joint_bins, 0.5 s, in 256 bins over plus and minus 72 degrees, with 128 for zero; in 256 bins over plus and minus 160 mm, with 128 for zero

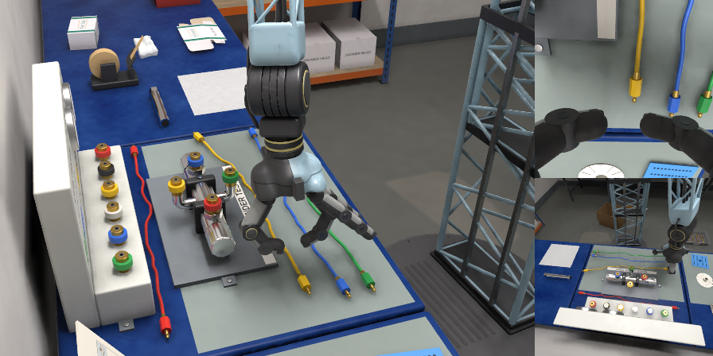R joints -1 73 19 100 -47 12 -120, 630 224 869, -2 17 -99, -99 11 4, 28, tips 0 -27 158, 30 125 157, 0 25 160, -30 125 157. Torso joints 818. Base. Camera 998 957 1574, -33 -75 -57, -91 40 0

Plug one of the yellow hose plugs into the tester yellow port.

124 132 121 130 126 113 131 48 128 130 128 128 128 128 128 127 128 128 127 128 128 128 128 128
